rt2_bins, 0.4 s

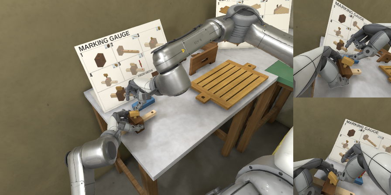R 557 208 100, 22 32 -92, 97 4 24, 21, tips 15 27 133, 16 81 135, 6 47 80, -11 43 71. L 522 219 40, 8 -84 -54, -100 -9 0, 53, tips 13 -16 134, 25 -85 135, 7 -86 135, -11 -86 131. Camera 75 395 584, 66 -34 -67, -52 -85 -8

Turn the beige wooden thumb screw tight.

0 113 142 128 128 128 128 181 128 125 128 128 128 128 128 128 128 128 128 128 128 128 128 128 128 128 160 128 128 128 128 128 128 128 128 128 128 128 128
